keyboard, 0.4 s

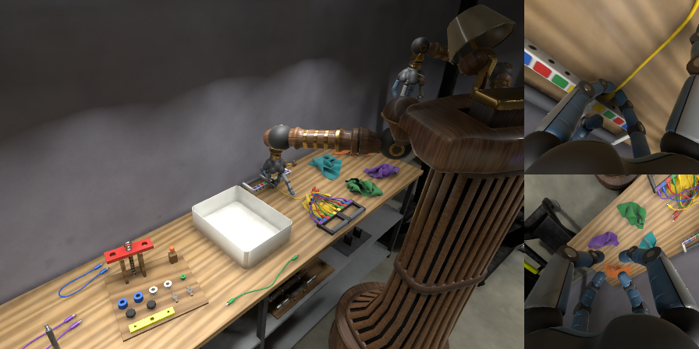R 782 644 1763, 0 100 0, -79 0 62, 44, tips 0 -32 178, 31 0 179, 0 31 178, -32 0 179. L 124 1151 1683, 0 100 0, 70 0 -72, 163, tips 0 148 155, 12 5 179, 0 -34 132, -12 7 179. Base. Camera 1170, 3 54 84, 100 -5 0

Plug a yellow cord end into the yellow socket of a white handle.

R> s1 L> d7 s6
